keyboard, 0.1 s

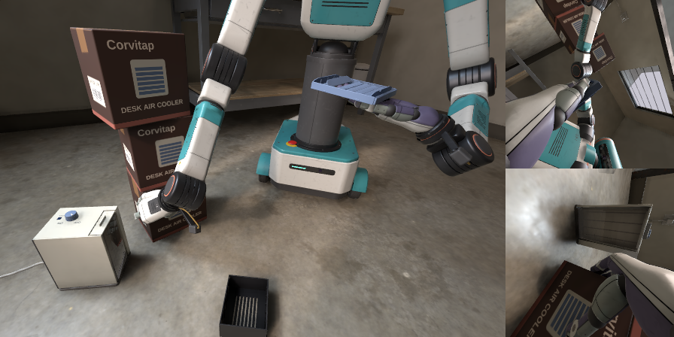R -234 464 547, -5 63 77, -93 25 -26, 93, tips 15 -10 122, 21 104 119, 4 107 123, -13 107 119, -29 102 98. L 261 40 474, -36 -93 3, 80 -33 -51, 27, tips 55 -104 74, 27 -141 92, 5 -150 97, -18 -142 92, -40 -121 80. Camera 575, 3 49 87, 100 -5 0

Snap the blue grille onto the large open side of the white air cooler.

R> d1 w2
